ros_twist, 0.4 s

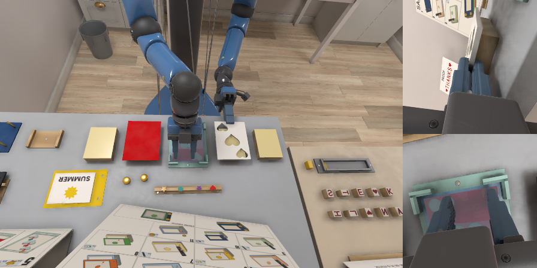R 629 -10 888, 41 0 -91, -1 -100 -1, 42. L 509 148 888, 100 0 1, 1 -1 -100, 5. Base. Camera 869 -24 1459, -47 11 -87, 4 99 10

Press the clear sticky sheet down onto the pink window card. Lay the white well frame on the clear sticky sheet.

right_twist: {linear: {x: -0.020, y: 0.066, z: -0.018}, angular: {x: 0.00, y: 0.00, z: 0.00}}
right_gripper: {position: 0.042}
left_twist: {linear: {x: -0.001, y: -0.001, z: 0.000}, angular: {x: 0.01, y: 0.00, z: 0.00}}
left_gripper: {position: 0.000}
cmd_vel: {linear: {x: 0.000, y: 0.000}, angular: {z: 0.000}}
